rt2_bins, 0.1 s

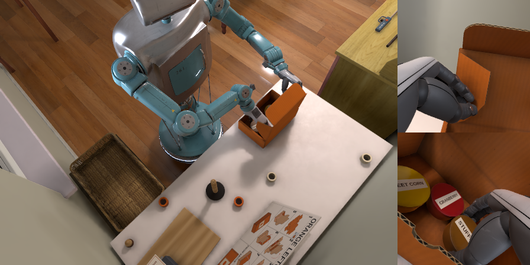R 494 73 817, 0 -2 -100, 100 -3 0, 57, tips 14 12 124, 21 84 125, 4 84 125. L 554 204 946, 48 -70 -53, -88 -36 -32, 5, tips 16 -36 125, 21 -55 125, 4 -57 125. Base. Camera 796 -459 2021, -37 24 -90, 72 69 -11

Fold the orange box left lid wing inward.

0 128 128 128 128 128 128 109 128 128 128 128 128 128 128 128 128 128 128 129 129 127 129 243 128 128 128 129 127 128 128 128 128 128 128 128
